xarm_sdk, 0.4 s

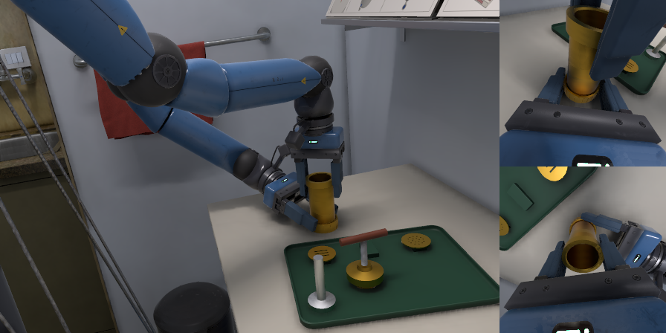R 550 32 885, 0 0 -100, -83 56 0, 56. L 548 35 823, 50 -80 -34, -85 -53 0, 59. Base. Camera 290 -717 1245, 15 92 -35, 97 -21 -13
right.set_servo_cartesian([549.8, 32.0, 884.6, -179.8, 0.1, -124.4])
right.set_gripper_position(510)
left.set_servo_cartesian([548.0, 35.1, 822.5, -179.4, -70.3, -58.8])
left.set_gripper_position(533)
base.move(0.0, 0.0, 0.0)

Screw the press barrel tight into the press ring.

right.set_servo_cartesian([550.1, 32.2, 884.4, -179.9, 0.1, -175.9])
right.set_gripper_position(418)
left.set_servo_cartesian([547.9, 35.2, 821.3, -178.9, -70.0, -59.3])
left.set_gripper_position(444)
